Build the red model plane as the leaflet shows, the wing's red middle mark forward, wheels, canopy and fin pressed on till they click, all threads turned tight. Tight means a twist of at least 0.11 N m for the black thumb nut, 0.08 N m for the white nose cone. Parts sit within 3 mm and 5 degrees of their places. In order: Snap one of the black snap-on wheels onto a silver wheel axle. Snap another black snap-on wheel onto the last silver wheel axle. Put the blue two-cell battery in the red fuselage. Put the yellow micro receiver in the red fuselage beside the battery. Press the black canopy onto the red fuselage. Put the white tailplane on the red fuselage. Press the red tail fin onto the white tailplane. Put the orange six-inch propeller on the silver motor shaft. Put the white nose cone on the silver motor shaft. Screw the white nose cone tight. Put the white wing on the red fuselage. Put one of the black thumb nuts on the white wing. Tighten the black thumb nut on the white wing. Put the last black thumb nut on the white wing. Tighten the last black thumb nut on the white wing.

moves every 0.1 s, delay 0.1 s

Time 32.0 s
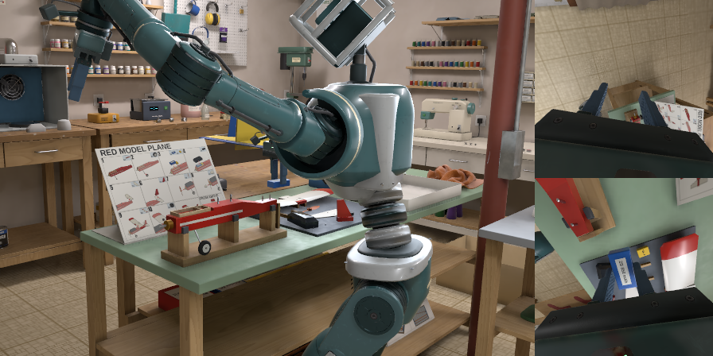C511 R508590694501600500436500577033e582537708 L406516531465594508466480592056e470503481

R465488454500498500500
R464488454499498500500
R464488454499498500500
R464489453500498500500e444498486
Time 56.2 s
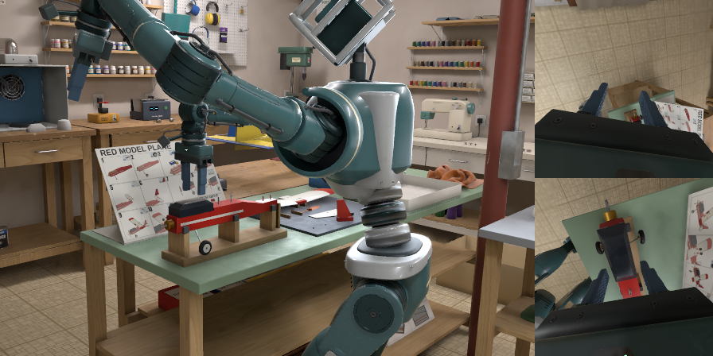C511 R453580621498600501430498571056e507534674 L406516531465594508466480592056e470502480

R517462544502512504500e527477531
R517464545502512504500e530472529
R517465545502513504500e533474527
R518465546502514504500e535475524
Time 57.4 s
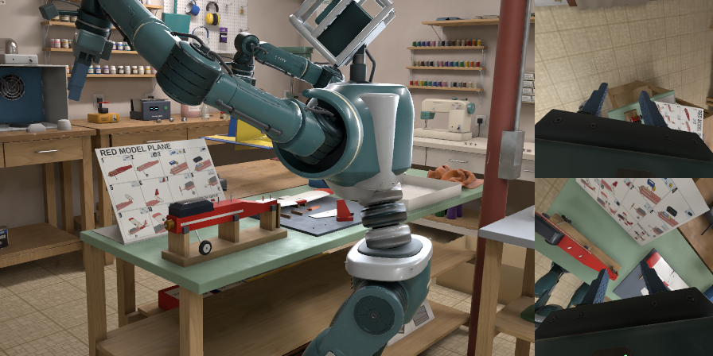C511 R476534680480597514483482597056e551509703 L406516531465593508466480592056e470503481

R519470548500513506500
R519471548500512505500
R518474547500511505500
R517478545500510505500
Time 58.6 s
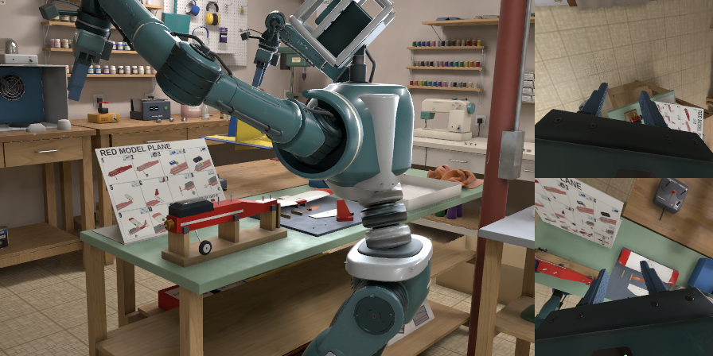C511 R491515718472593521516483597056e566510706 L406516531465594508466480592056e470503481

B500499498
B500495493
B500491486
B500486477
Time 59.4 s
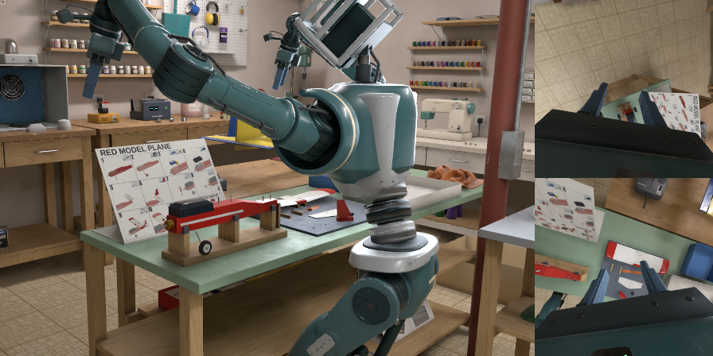C511 R512515734474593525527482595056e583510712 L406516558467594512477480595056e465503497

B498468448
B498466443
B498464441
B498463440
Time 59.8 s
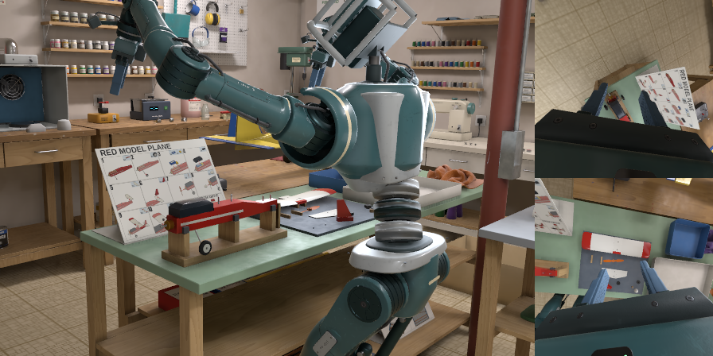C511 R546515752478593528542483589056e611510719 L413516596469594517493480598056e461503525

B498463440
B497464440
B498465443
B498467446
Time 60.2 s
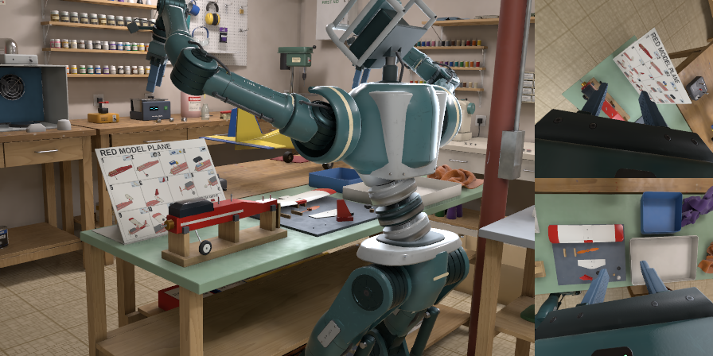C511 R582515765483593531556483581056e645510721 L425516632472594522509480598056e462503559

B498469449
B499472454
B499476459
B499480466
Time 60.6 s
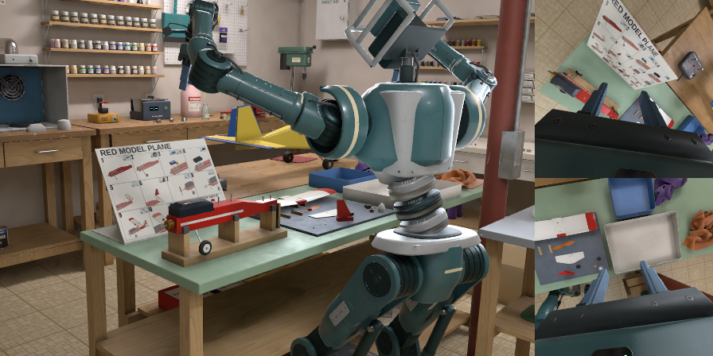C511 R622515771489593534569483570056e674510718 L445516668476594526526480595056e468503586

B499483473
B500487480
B500492487
hold
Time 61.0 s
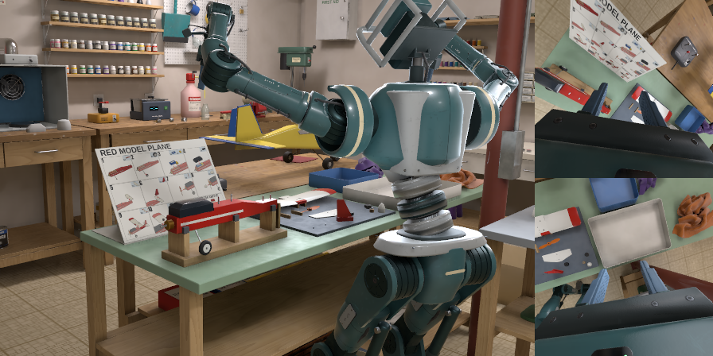C511 R639515772491593535574483565056e690510714 L455516681478594528532480592056e473503601

hold
hold
hold
hold
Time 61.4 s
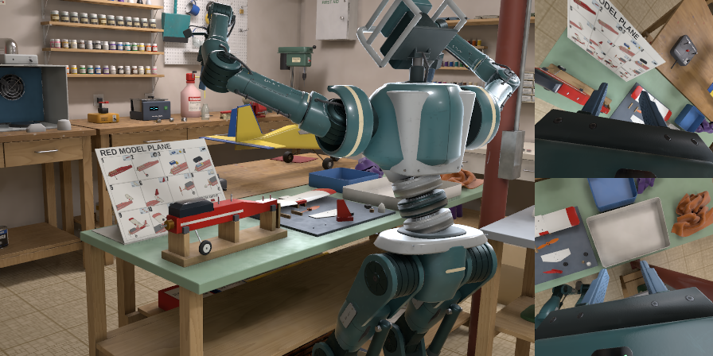C511 R641515771492593535575483564056e691510713 L456516682478594528533480592056e473503602

hold
hold
L510503504500498499500
L522509508500496498500
L532519513499493497500
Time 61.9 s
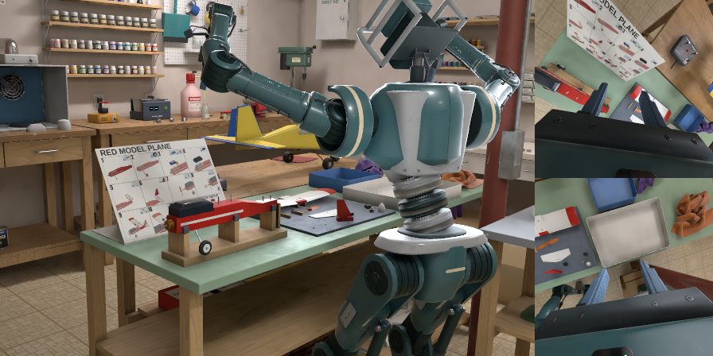C511 R641515772492593535575483564056e691510713 L458516683479594528532480593056e473503603

L538529517499491495503
L542535520499490495500
L543537520499489495504e502499517
L542537520499488494500e503497520
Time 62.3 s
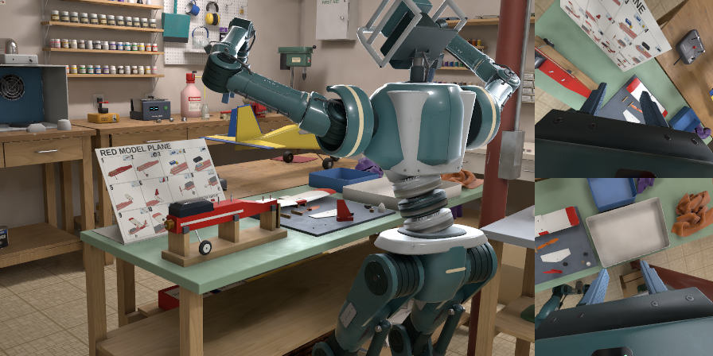C511 R641515772492593535575483564056e691510713 L471526689481595525521479596059e473503608

L541538519499488494500
L542539520499488494500
L542539520499487495504
L541539519498487495500
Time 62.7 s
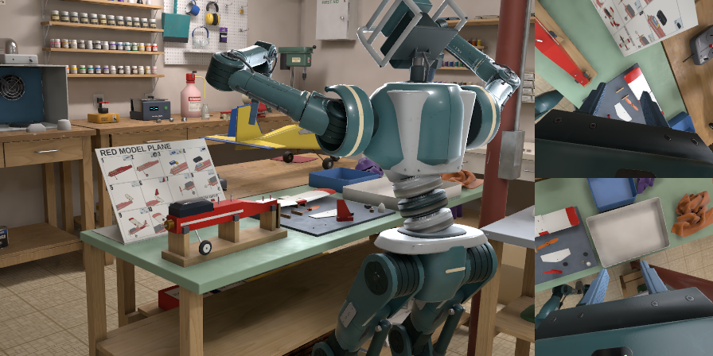C511 R641515772492593535575483564056e691510713 L490543698484597520502480598060e474503618

L541540519498487494500e511503535
L540539520499487495500e513504535
L541540520499487495504e516507538
L540540519498487495500
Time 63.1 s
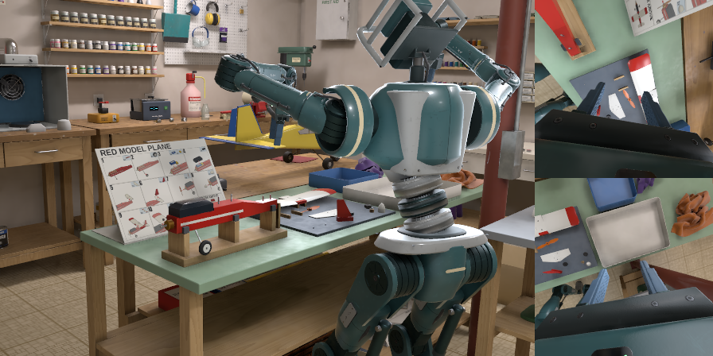C511 R641515772492593535575483564056e691510713 L511563707489598514478484596064e479504634

L539540519498487496500
L539540519498487496500
L540542519498487496500
L539542519498488496500
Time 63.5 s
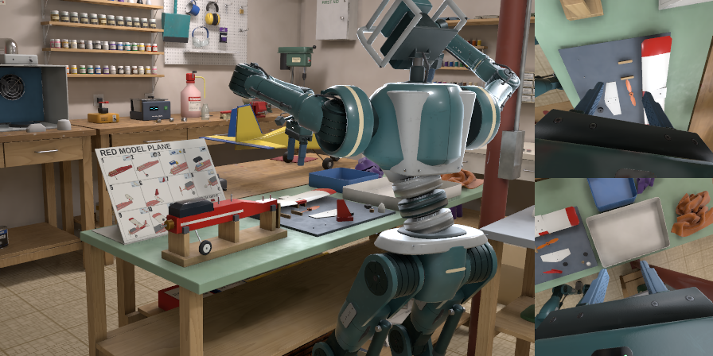C511 R641515772492593535575482564056e691510713 L526578714492599509461489591068e488510651

L538541519498489497500
L538542518498488497500
L537542518498489497500
L535543518498489497500
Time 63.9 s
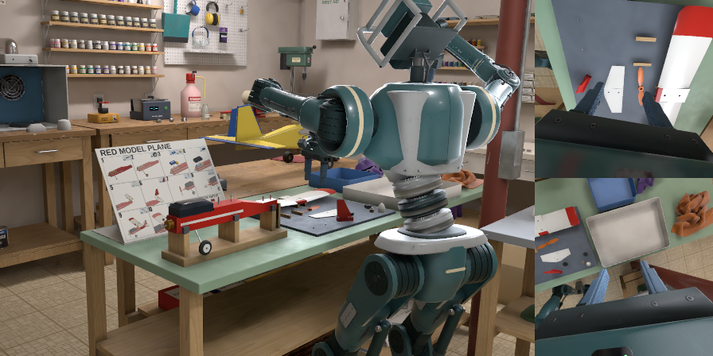C511 R641515772492593535575482564056e691510713 L546599723497600503442496581068e501522666

L531540516498491498500
L522532511499494499500
L513524507
L504512504
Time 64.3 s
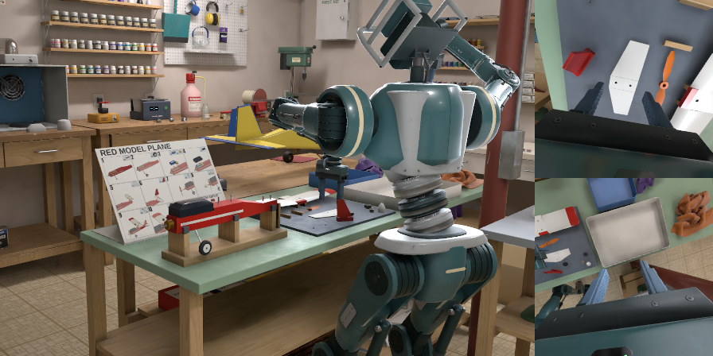C511 R641515772492593535575483564056e691510713 L560617730500600499431501573068e516535675

hold
hold
hold
hold
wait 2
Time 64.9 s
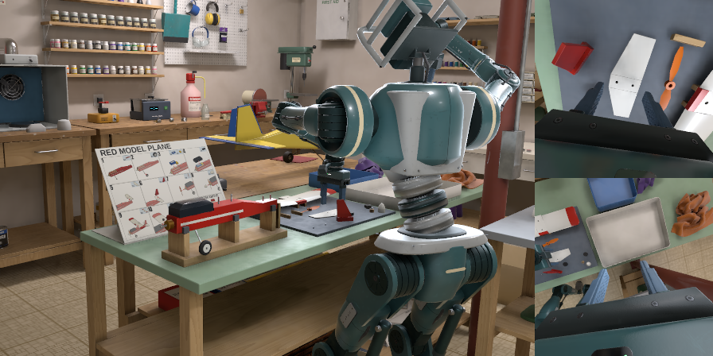C511 R641515772492593535575483564056e691510713 L561620731500600500431500572068e517537676

hold
L498508499
L496516498
L497517498
L499514499
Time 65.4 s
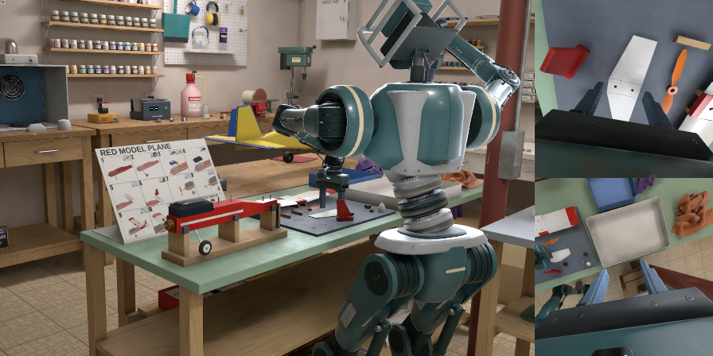C511 R641515772492593535575483564056e691510713 L560623730500600500431500573068e517539675

L500508500
hold
hold
L500500499500500500460
L500500500500500500460
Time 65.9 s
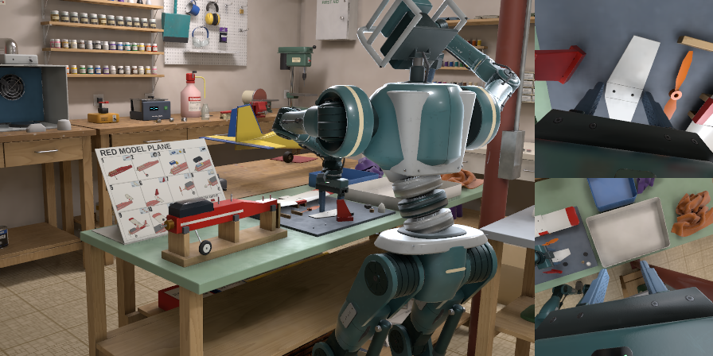C511 R641515772492593535575483564056e691510713 L560627730500600500431500573068e518541675

L500500500500500500460
L501500500500500500490
L500500500500500500490
L500500500500500500490
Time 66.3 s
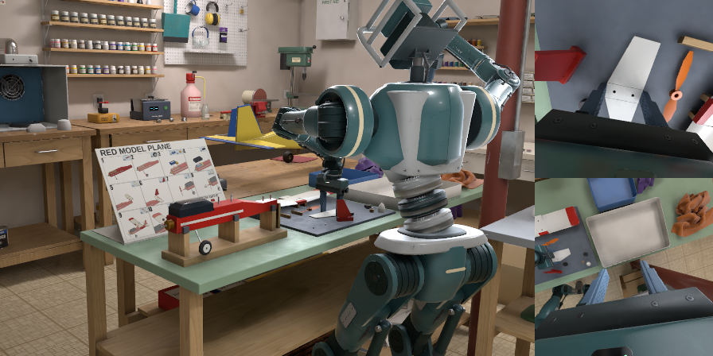C511 R641515772492593535575483564056e691510713 L560627730500600500431500573059e518541675

hold
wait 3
L498487499e496488500
L494473496500503499500
L482464488500512500500
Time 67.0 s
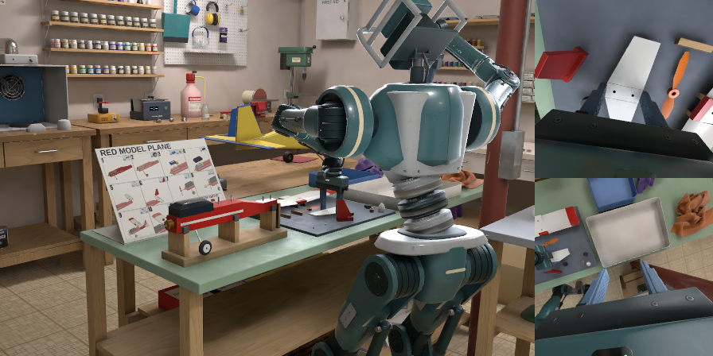C511 R641515772492593535575483564056e691510713 L559623730500600500432500573059e517539675

L470461478500522500500
L464463469500529500500
L462466463499532500500
L463470460499534500500
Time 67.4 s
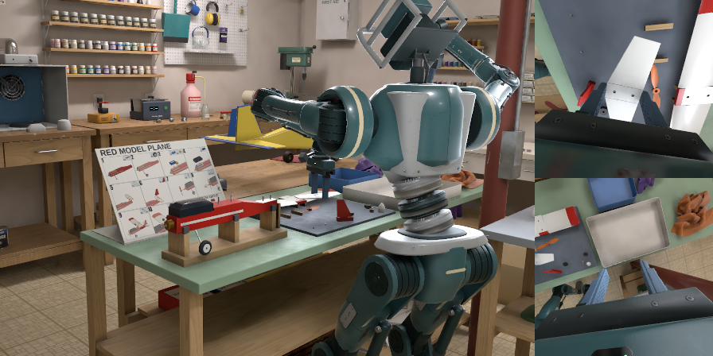C511 R641515772492593535575483564056e691510713 L546607719500600501461499592059e502527667

L465474459499534500500
L465478457499534501500e465485458
L464482456499534501500e467486453
L462486456499533501500e469491448
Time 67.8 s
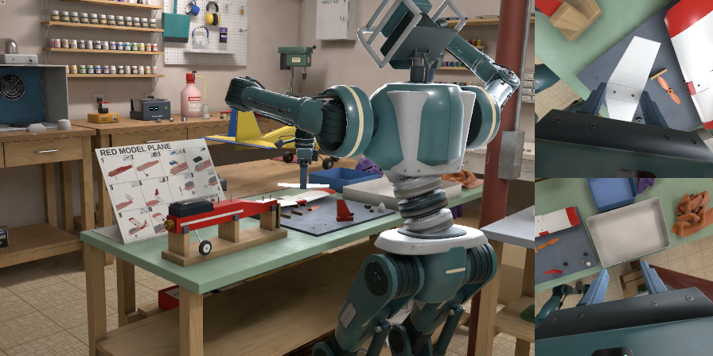C511 R641515772492593535575483564056e691510713 L531596701500600501511499599059e484519649

L460489455499533500500e472499444
L459494455499532500500e475504440
L460499456499529501500e481507441
L469505468500521501500
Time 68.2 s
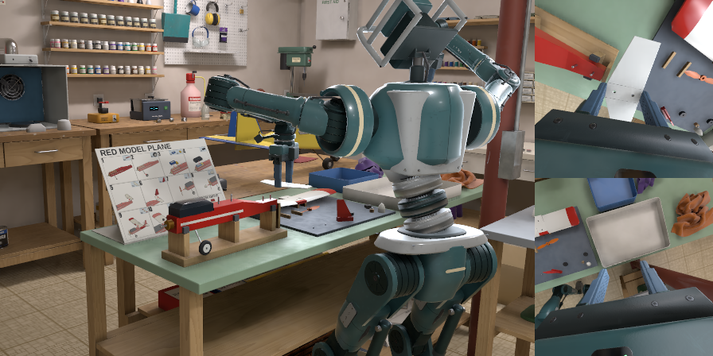C511 R641515772492593535575483564056e691510713 L514592681501600501556499583059e472518625

L480510481499512500500
L490508491499505500500
hold
hold
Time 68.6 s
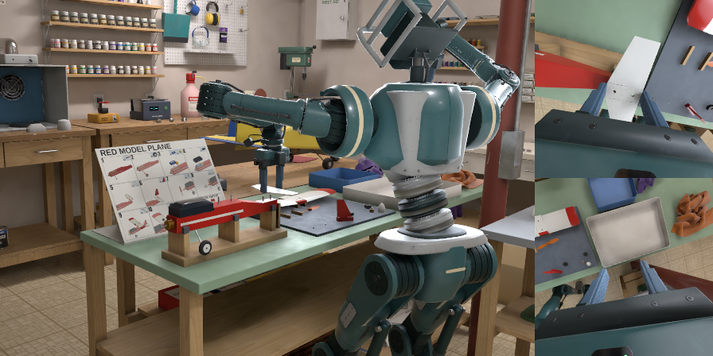C511 R641515772492593535575483564056e691510713 L507594674501600501569499573059e468521611

hold
L496501494500501501500
L492502489
L492503488499501500500
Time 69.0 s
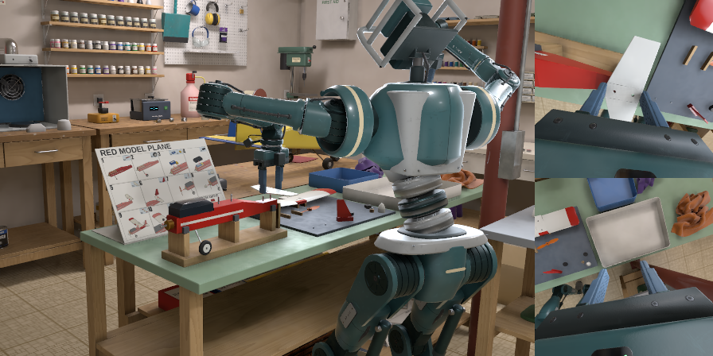C511 R641515772492593535575483564056e691510713 L506595672500600500569500572059e468521610

L493503489
L495504494499501500500
L497504499
L498504501
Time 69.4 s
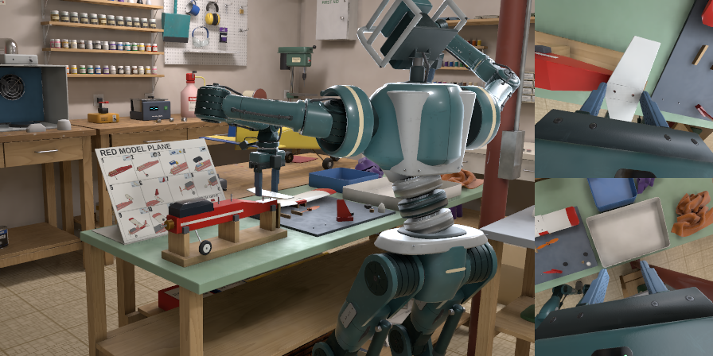C511 R641515772492593535575483564056e691510713 L503596669500600499570500571059e468523605

L498503501
L499505501
L499506500
L499507500
hold
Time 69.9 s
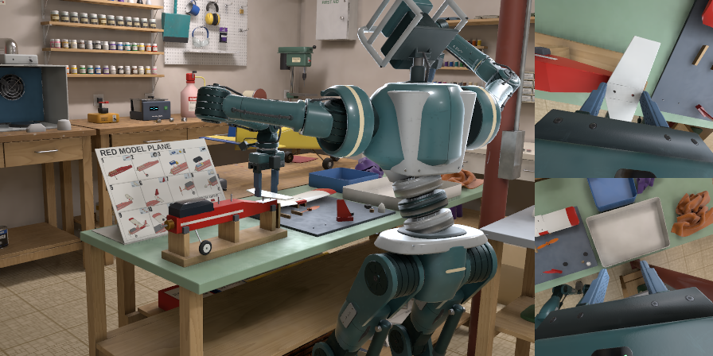C511 R641515771492593535575483564056e691510713 L503596669500600500570500571059e468523605

hold
L499502500
L499498500
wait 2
L501499499
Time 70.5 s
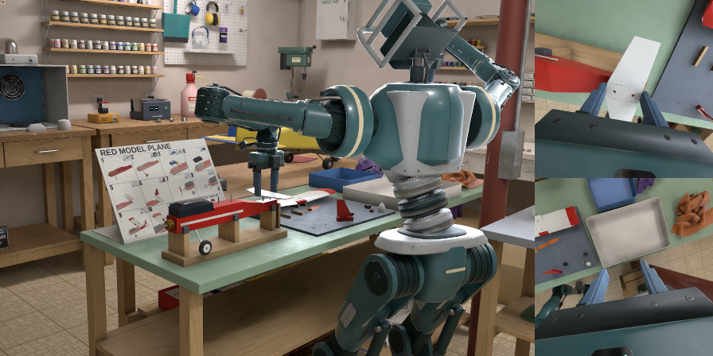C511 R641515772492593535575483564056e691510713 L502596669500600499570500571059e468523605

hold
hold
L501500500
L502500500501499500500
